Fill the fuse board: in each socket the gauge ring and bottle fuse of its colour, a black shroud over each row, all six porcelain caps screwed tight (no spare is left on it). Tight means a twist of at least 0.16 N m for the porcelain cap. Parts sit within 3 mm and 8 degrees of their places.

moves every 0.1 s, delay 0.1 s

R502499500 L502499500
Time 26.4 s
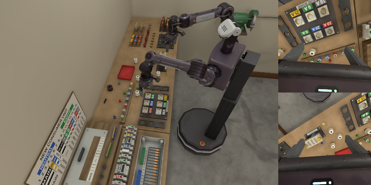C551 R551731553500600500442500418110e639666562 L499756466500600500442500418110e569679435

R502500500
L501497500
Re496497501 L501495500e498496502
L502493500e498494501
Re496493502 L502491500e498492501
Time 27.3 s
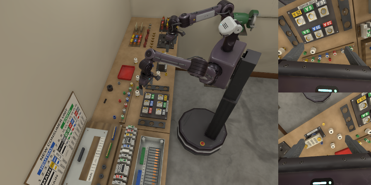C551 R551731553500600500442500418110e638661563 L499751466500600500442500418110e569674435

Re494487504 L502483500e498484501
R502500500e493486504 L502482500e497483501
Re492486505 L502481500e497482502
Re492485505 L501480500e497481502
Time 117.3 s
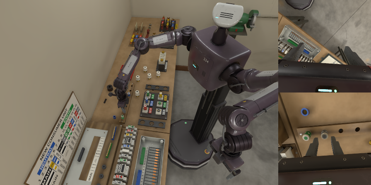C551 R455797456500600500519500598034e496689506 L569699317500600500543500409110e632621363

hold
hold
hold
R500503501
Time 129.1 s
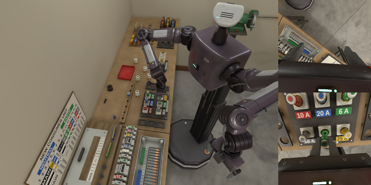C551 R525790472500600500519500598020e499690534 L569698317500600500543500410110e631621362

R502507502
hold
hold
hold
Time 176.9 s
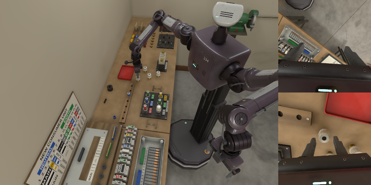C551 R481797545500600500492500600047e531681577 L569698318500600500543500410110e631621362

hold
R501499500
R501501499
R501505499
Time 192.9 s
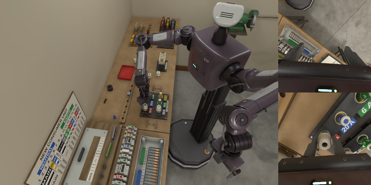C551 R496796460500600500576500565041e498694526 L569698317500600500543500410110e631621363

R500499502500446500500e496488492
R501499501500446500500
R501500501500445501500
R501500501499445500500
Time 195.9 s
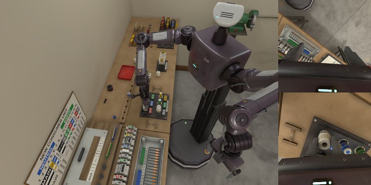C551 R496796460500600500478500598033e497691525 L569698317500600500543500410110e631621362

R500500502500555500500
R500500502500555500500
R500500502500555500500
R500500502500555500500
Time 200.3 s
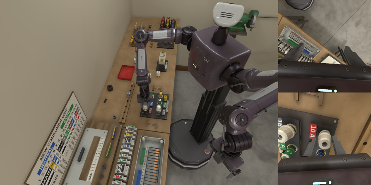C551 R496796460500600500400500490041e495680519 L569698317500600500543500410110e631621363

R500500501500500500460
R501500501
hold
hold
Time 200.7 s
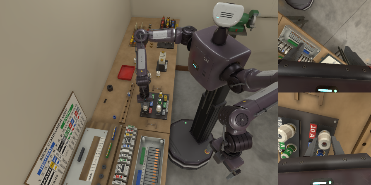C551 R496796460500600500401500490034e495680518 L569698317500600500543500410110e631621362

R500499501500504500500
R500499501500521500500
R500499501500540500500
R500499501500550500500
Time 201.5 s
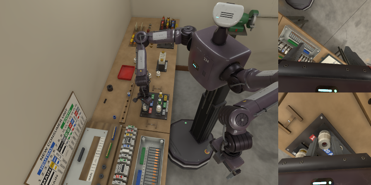C551 R496796460500600500440500580033e496688523 L569698317500600500543500410110e631621363

R500499502500555500500
R500499502500555500500
R500499502500555500500
R500499502500555500500e502508501
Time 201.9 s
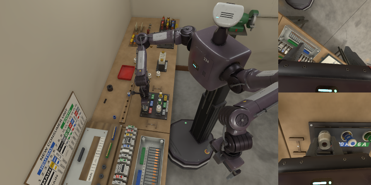C551 R496796460500600500519500598033e497692526 L569699317500600500543500410110e631621362

R500499502500555500500
R500499502500555500500
R500499502500555500500
R500499502500555500500
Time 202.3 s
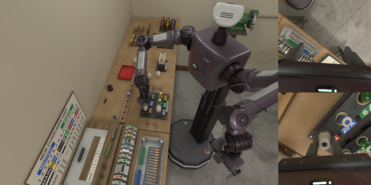C551 R496796459500600500591500542033e499698528 L569699317500600500543500410110e631621363

R500499502500555500500e503508501
R500499502500555500500
R500499502500555500500
R500499502500555500500
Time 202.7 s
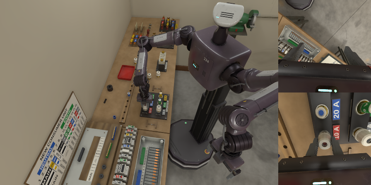C551 R496796459500600500596500471033e500701529 L569698317500600500543500410110e631621362

R500499502500555500500e500502499
R500499502500552500500e498497498
R500499502500547500500
R500499502500530500500
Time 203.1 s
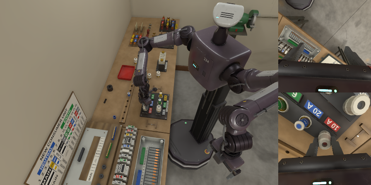C551 R496796459500600500546500411034e501703529 L569698317500600500543500410110e631621363

hold
hold
R501499502500502500500
hold
R501499502500502500510
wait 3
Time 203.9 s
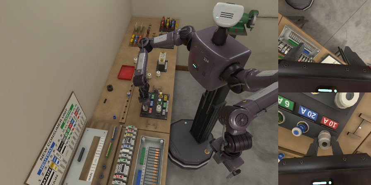C551 R496796459500600500531500405033e502704529 L569699317500600500543500410110e631621363

R501499501500500500500
R501496501500495500500
R501490501500488500504e496491499
R501481501499476500500e492477499
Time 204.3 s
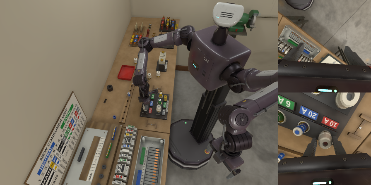C551 R496795460500600500533500406043e501704529 L569698317500600500543500409110e631621363

R501476505499467500500e491468501
R503480520500467501500e497472514
R507489537500469500500e506482531
R509496549500466500500e513486540
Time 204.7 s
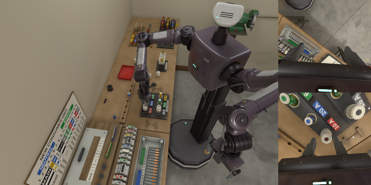C551 R496787463500600500569500428047e499692533 L569699317500600500543500410110e631621362

R509500554500461500500e519489544
R508502556500457500500e524490543
R509504556500454500500e529491543
R509504554500453500500e533493541
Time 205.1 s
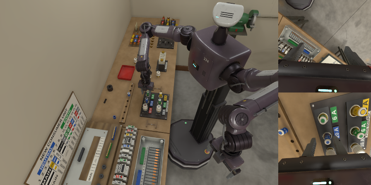C551 R500787489500600500599500486047e510686558 L569698318500600500543500409110e631621362

R509504554501452500500
R509504553501452501500
R509504552500453500500
R509505553500454500500
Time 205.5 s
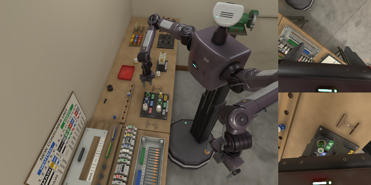C551 R503789512500600500584500555047e527682574 L569698317500600500543500410110e631621362

R509505554500454500500
R509506554500455500500
R509508553500458500500
R508509546500464501500
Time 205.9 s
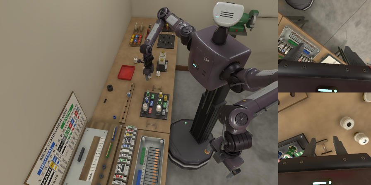C551 R505791533500600500538500592047e541678582 L569698318500600500543500410110e631621362

R506510537500471501500e518495506
R504510524500481500500e507499502
R502507510500491500500e500501500
R502504503
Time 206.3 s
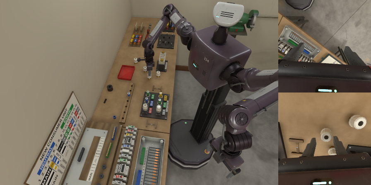C551 R507796550500600499494501600047e549675585 L569698318500600500543500410110e631621362

R501501500501499500500
hold
hold
hold
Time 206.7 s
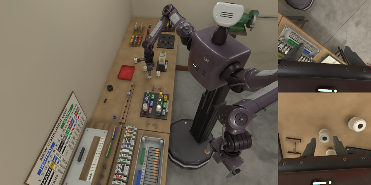C551 R507797550500600500493500600047e549675585 L569698317500600500543500410110e631621362

hold
hold
R502499499
hold
R501500500
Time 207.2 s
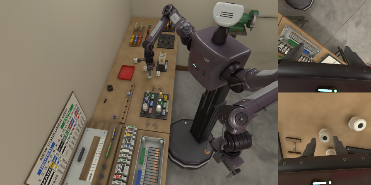C551 R508797550500600500493500600047e549675585 L569698318500600500543500410110e631621362

hold
hold
R501503501
R500508501
R500515501
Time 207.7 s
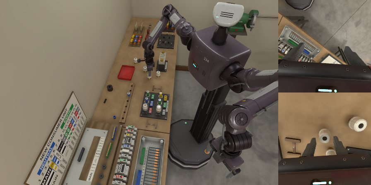C551 R508798550500600500493500600047e548675584 L569698318500600500543500410110e631621362

R500519501500500500478
R501515500
R501509500499500501460
R501504501500500501460
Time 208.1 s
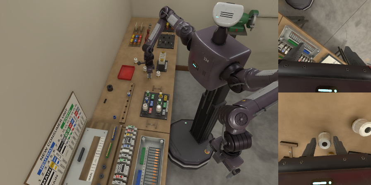C551 R507805550500600500493500600045e543677583 L569698318500600500543500410110e631621362

R502500501500500500462
R501499500
hold
R501495500
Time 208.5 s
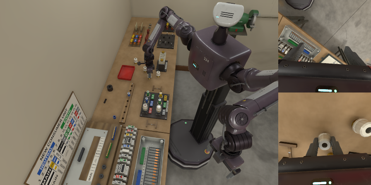C551 R508805550500600500493500600033e543678583 L569698318500600500543500410110e631621362

R501490497500497500500
R504484485500485500500
R507479472500472500500
R510477460500460500500
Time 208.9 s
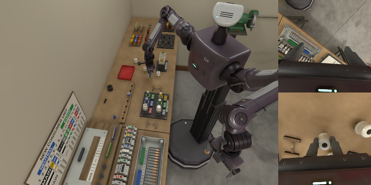C551 R508800546500600500477500597033e544677583 L569698318500600500543500410110e631621362

R510479453500453500500
R510481451500450500500
R510483453500449500500
R510484455500449500500
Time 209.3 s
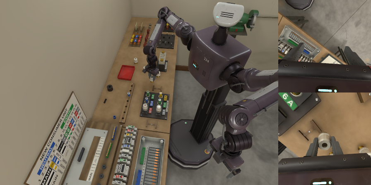C551 R513791526500600500419500558033e540678581 L569698317500600500543500410110e631621362

R511485456500449500500
R511485455500449500500e462510478
R510485455500449500500
R509485455500449500500
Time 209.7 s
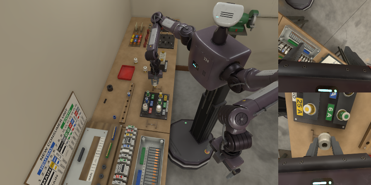C551 R517785506500600500401500483033e527683574 L569698318500600500543500409110e631621362

R511486454500449500500
R511487451500450500500
R511490451500452500500e459500443
R510497455500458500500e464492442
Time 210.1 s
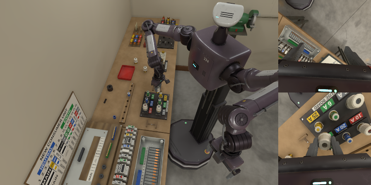C551 R523779482500600500449500414033e505686549 L569698317500600500543500410110e631621362

R509504464500467500500e474490448
R506507479499479500500e487494469
R503507493499490500500
R501505501499496500500
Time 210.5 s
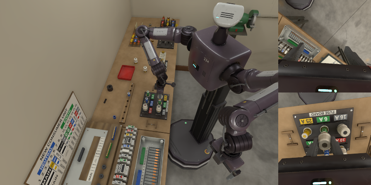C551 R525781471500600500482500402033e498684534 L569699317500600500543500410110e631621362

hold
hold
hold
hold
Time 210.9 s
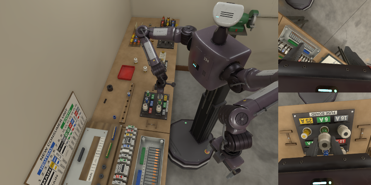C551 R525782472500600499483499401033e498684534 L569698317500600500543500410110e631621362

hold
R501501502
R501505503
R500511503
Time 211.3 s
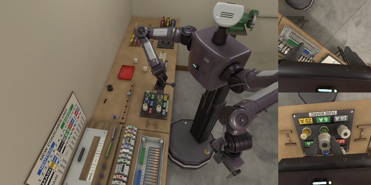C551 R525783472500600500483500401033e498685534 L569698317500600500543500410110e631621362

R500516502500500500500
R500517501
R501515501
R501510501
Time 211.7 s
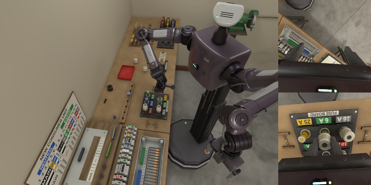C551 R525789472500600500483500401033e498688533 L569698317500600500543500410110e631621362

R501505501
R500502501
hold
hold
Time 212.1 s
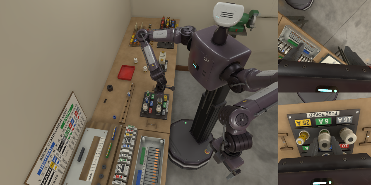C551 R525792472500600500483500401033e498689533 L569698317500600500543500410110e631621362

hold
hold
hold
R500499502
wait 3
R501504501
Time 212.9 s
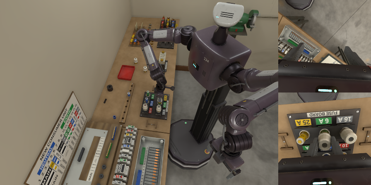C551 R525792472500600500483500401033e498689533 L569698317500600500543500410110e631621362

R501508501
R501508502
R501507502500503500500
R501504501500517500500
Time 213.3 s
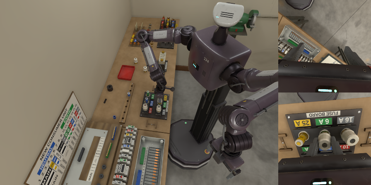C551 R525794472500600500483500401033e499691533 L569698317500600500543500410110e631621362

R501501501500532500500
R501501501500544500500
R501501501499552500500
R501501501499555500500e503507505
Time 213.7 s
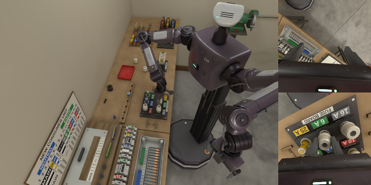C551 R525795472500600500444500417033e499693533 L569698317500600500543500410110e631621362

R501501501499556500500
R501501501499556500500
R501501501499556500500
R501501502499556500500
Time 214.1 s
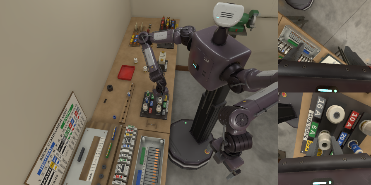C551 R525795472500600500401500486033e501697535 L569699317500600500543500410110e631621362

R500501502499556500500
R500501502499555500500e504505504
R500501502499555500500
R500501502499556500500
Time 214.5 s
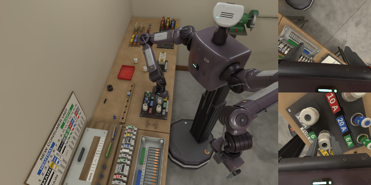C551 R525795472500600500423500564033e503700537 L570698317500600500543500410110e631621362

R500501502499556500500
R501501502500556500500
R501501502500556500500
R501501502500556500500e503505502
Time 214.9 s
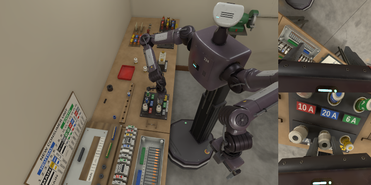C551 R525795472500600500496500600033e505703539 L569698317500600500543500410110e631621362

R501501502500556500500
R501501502500556500500e502504501
R501501502500555500500e498498499
R501501502500555500500
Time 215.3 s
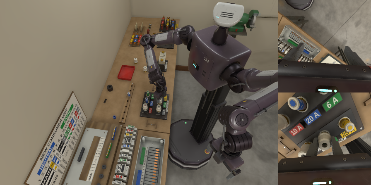C551 R525796472500600500579500562033e506705540 L569699317500600500543500410110e631621362

R501501502500556500500
R501501502500556500500e499499498
R501501502500556500500
R501501502500556500500e501501499
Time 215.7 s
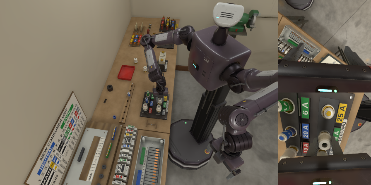C551 R525796472500600500600500493033e506705540 L569698317500600500543500410110e631621362

R501501502500554500500
R501501502500548500500
R501501502500540500510
R501501502500524500508
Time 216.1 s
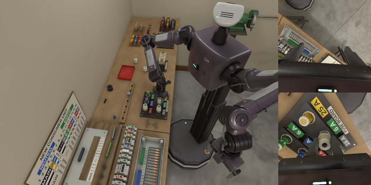C551 R525796472500600500565500424033e507707541 L569699317500600500543500410110e631621362

hold
hold
R500500501
hold
